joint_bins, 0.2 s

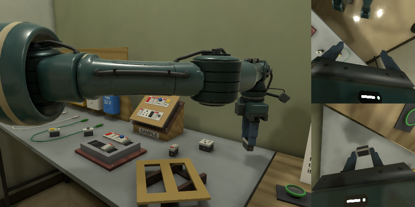R joints 99 96 -99 61 89 -89 -123, 275 -730 867, 0 -1 -100, -100 3 0, 41. L joints 115 47 -82 128 -60 99 -95, 296 148 1028, 0 0 -100, 0 100 0, 110. Torso joints 306. Base. Camera -327 -431 1116, 97 -1 -22, -1 -100 0

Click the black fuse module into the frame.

147 144 125 178 120 115 175 73 128 128 128 128 128 128 128 255 128 128 128 128
